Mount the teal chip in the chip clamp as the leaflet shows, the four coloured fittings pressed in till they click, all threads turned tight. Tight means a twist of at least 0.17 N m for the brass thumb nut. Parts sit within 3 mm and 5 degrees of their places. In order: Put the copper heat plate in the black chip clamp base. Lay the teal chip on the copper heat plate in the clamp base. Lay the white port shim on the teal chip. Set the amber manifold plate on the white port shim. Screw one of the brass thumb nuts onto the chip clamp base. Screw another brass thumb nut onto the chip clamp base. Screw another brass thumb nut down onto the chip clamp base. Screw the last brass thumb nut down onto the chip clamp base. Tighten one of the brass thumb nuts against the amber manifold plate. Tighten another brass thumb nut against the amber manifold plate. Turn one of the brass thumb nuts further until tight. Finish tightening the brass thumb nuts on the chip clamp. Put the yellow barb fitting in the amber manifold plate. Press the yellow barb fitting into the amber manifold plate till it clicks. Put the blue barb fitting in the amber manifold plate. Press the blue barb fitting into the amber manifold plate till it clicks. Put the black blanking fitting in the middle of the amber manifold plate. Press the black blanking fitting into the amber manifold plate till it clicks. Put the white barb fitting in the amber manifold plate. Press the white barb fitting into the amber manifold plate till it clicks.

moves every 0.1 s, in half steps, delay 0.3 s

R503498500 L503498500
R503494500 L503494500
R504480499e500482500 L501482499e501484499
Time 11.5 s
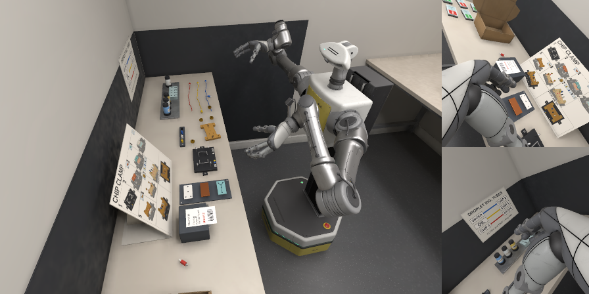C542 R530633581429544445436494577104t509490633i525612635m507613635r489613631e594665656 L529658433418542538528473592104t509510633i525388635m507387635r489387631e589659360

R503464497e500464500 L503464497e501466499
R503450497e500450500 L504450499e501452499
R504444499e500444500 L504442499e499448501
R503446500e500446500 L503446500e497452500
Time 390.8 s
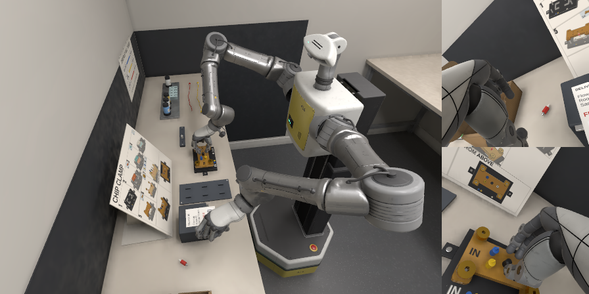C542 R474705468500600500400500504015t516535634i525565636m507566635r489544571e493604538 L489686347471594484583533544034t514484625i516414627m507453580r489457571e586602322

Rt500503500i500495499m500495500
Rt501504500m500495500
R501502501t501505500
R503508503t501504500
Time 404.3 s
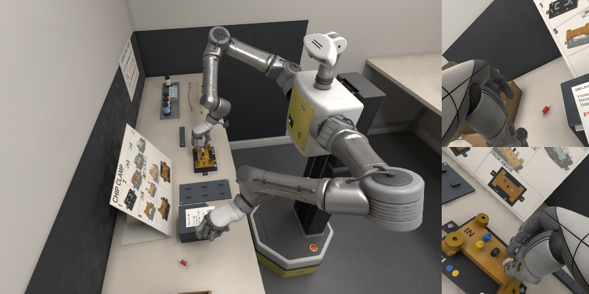C542 R473705475500600500405500469008t517539634i525564635m506562636r489544571e497602553 L489686347471594484583533544034t514484625i516414627m507453580r489457571e586602322

R501502501t501504500i500495500
R501506501t500503498i500499499
R501512501t501507497i499498498m500498499r500500497
R501518501t501511496i499497498m500497499
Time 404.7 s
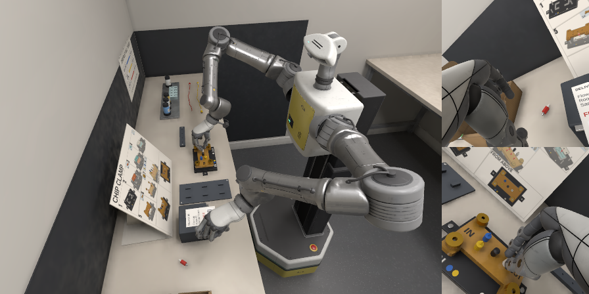C542 R473705475500600500405500469000t517543635i525558636m506555635r489544571e497602553 L489686347471594484583533544034t514484625i516414627m507453580r489457571e586602322

R500520503t501511496m500497498r500500497
R500524503t500505498i500499500m501500500r500500497
R500530503t500505498r500500497
R499532501t500505499m500500501r500501497
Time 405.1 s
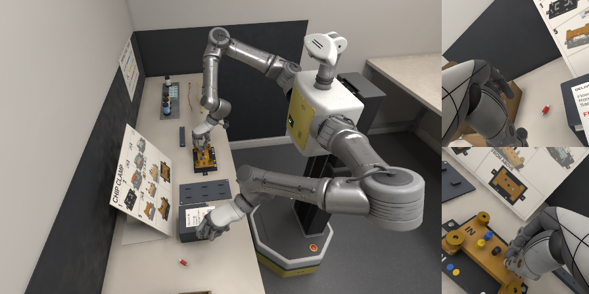C542 R474706475500600500405500469000t518545634i525556634m506554634r489544570e497603553 L489686347470594484583533544034t514484625i516414627m507453580r489457571e586602322

R500534500t500506499i500501500
R501534501
hold
hold
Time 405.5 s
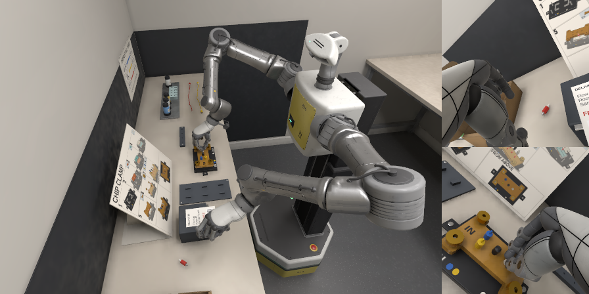C542 R473707475499600500405499469000t517543633i525555634m507553633r489544565e496604553 L489686348470594484583534544034t514484625i516414627m507453580r489457571e585602322

R500530503
R500522503
R500510503
R501500501
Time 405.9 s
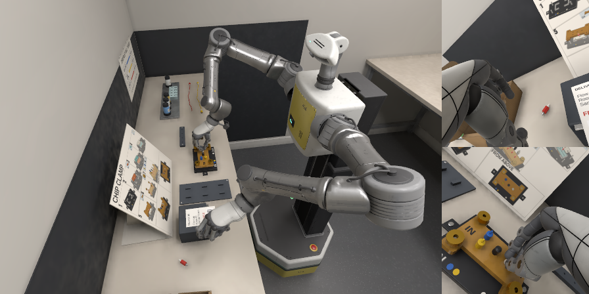C542 R473707475499600500405499469000t517543634i525555634m506552633r489545564e496604553 L489686348470594484583534544034t514484625i516414627m507453580r489457571e585602322

R500492500
R500490500t500506498r500500501
R500490500t500506498
R501492501t501508497i500499500m500499499
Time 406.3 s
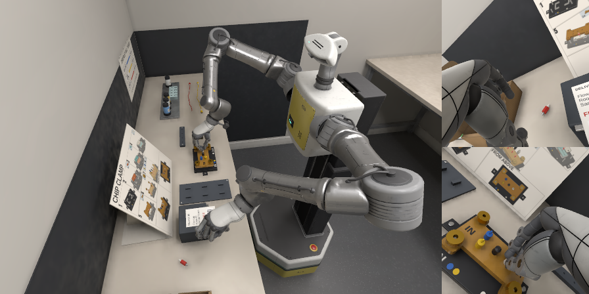C542 R474706475500600500405500469000t517544634i525556634m506553634r489545564e497604553 L489686347471594484583533544034t514484625i516414627m507453580r489457571e585602322

Rt501509497i499498500m500498499r500500499
Rt501510497i499497499r500501498
Rt501510497m500497499r500501498
Rt500505498i500501500m500502500
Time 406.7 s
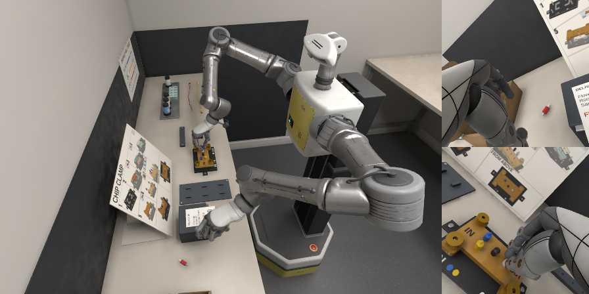C542 R474705475500600500405500469000t518544634i525556634m506553634r489545565e497603553 L489686347470594484583533545034t514484625i516414627m507453580r489457571e586602322

Rt497486501i502519503m501521503r500499503
Rt494463501i502537502m501535503r500498507
Rt493457500i501541500m500543501r500498507
Ri499527498r500499505
Rm499515498
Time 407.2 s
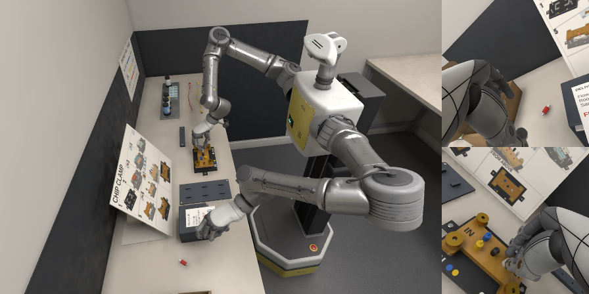C542 R473705475500600500405500469012t517538634i526567637m507565636r489545565e497603554 L489686347471594484583533544034t514484625i516414627m507453580r489457571e586602322

hold
hold
R501488501e503490494
R501470504500502500500
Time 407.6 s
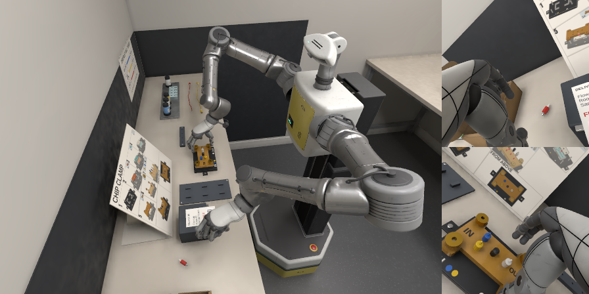C542 R473705475500600500405500469084t510501634i526601635m507601636r489543571e497603554 L489686347471594484583533544034t514484625i516414627m507453580r489457571e586602322

R499456531498516507500
R495454573495540518500
R490456610492560527500
R487460627489570529500e530496559
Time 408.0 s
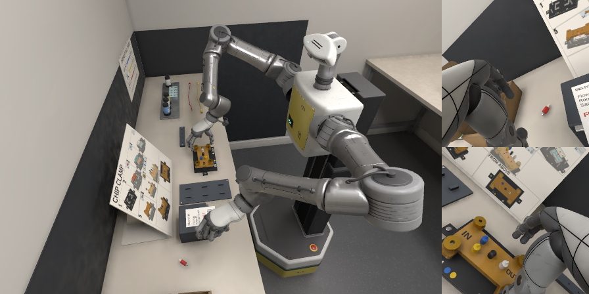C542 R473701475500600500404500471086t510500634i526601635m506602635r489543572e498600554 L489686347471594484583533544034t514484625i516414627m507453580r489457571e586602322

R485466634485572528500e532504558
R482472634485572525500e532508561
R481476635485574519500e533512562
R481482635485574514500e536514559
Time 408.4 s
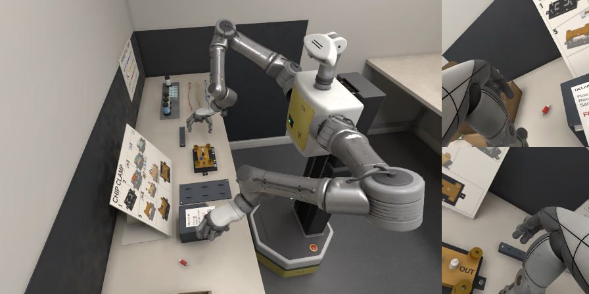C542 R470692497481598496403482513086t510500634i526602635m506602635r489543572e505597565 L489686348470594484583533544034t514484625i516414627m507453580r489457571e586602322

R482486637484574509500e538516555
R481490638486574505500e538516552
R481494630489570502500e531514542
R483496611490562501500
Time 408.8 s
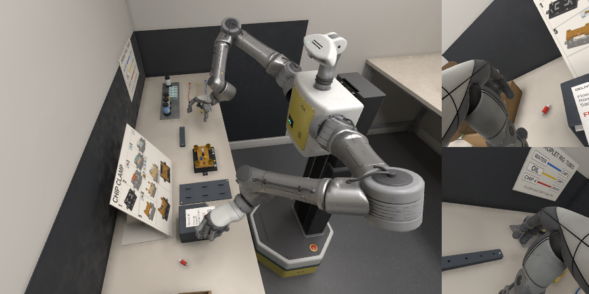C542 R465687524468595498425476561086t510500634i526602635m506602635r489543572e513599579 L489686347471594484583533544034t514484625i516414627m507453580r489457571e586602322

R487496586493548501500
R491498558496534501500
R497498532499518501500
R501498513500508500500
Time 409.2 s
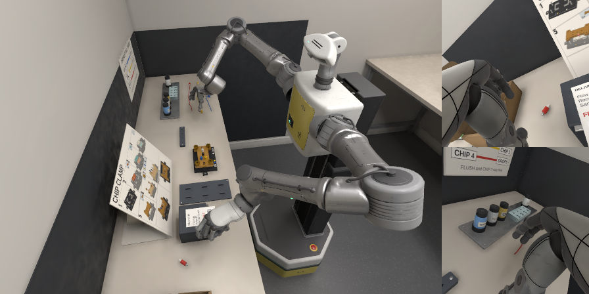C542 R460686549467594504461482590086t510500634i526602635m506602635r489543572e520602589 L489686348471594484583533544034t514484625i516414627m507453580r489457571e586602322

R503498503500502500500
hold
hold
hold
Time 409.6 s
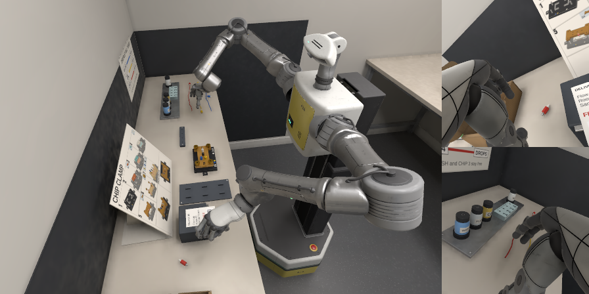C542 R459686555468594507472483595086t510500634i526602635m506602635r489543572e522603592 L489686348471594484583533544034t514484625i516414627m507453580r489457571e586602322

hold
R501498499
hold
hold
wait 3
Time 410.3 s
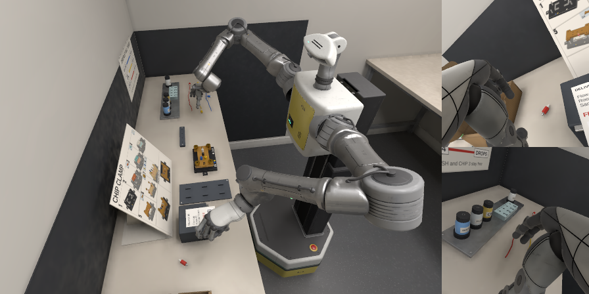C542 R459686555467594507472483594086t510500634i526602635m506602635r489543572e522603592 L489686348471594484583533544034t514484625i516414627m507453580r489457571e586602322

hold
hold
hold
hold
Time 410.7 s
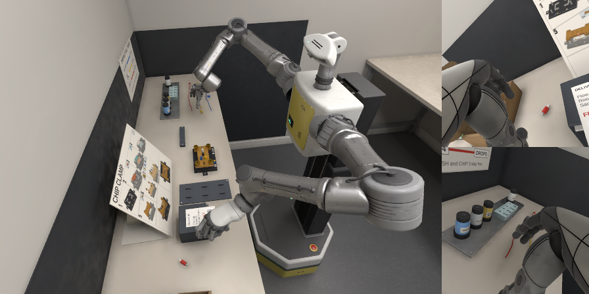C542 R459686555467594507472483594086t510500634i526602635m506602635r489543572e522603592 L489686348471594484583533544034t514484625i516414627m507453580r489457571e586602322

hold
hold
hold
hold
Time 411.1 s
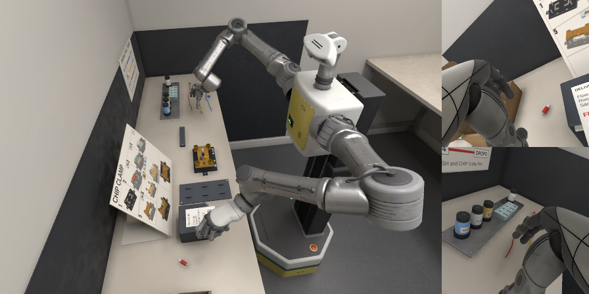C542 R459686555467594507472483594086t510500634i526602635m506602635r489543572e522603592 L489686347471594484583533544034t514484625i516414627m507453580r489457571e586602322

done
